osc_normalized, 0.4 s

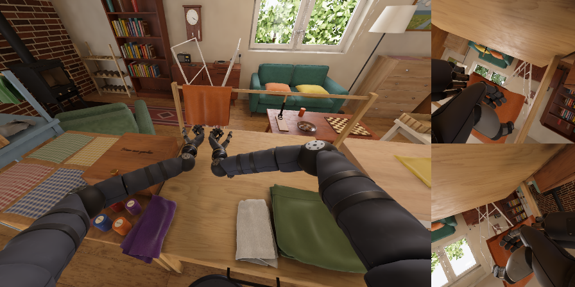R 708 -50 999, 82 -51 27, 57 71 -41, 41, tips 15 19 125, 21 75 126, 4 74 125, -12 75 122, -27 77 109. L 730 133 1006, 85 45 27, -52 75 41, 40, tips 15 -19 125, 21 -74 125, 4 -75 125, -12 -75 122, -28 -77 109. Base. Head 0 41. Camera 134 0 1438, 75 0 -66, 0 -100 0

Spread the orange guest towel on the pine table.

[0.099, -0.007, -0.050, -0.451, 0.033, 0.026, 0.16, 0.000, 0.000, 0.000, 0.000, 0.000, 0.000, 0.000, 0.000, 0.000, 0.000, 0.000, 0.000, 0.000, 0.000, 0.000, 0.114, -0.008, -0.075, 0.439, 0.000, -0.018, 0.16, 0.000, 0.000, 0.000, 0.000, 0.000, 0.000, 0.000, 0.000, 0.000, 0.000, 0.000, 0.000, 0.000, 0.000, 0.000, 0.000, 0.000, 0.000, 0.000, 0.000]
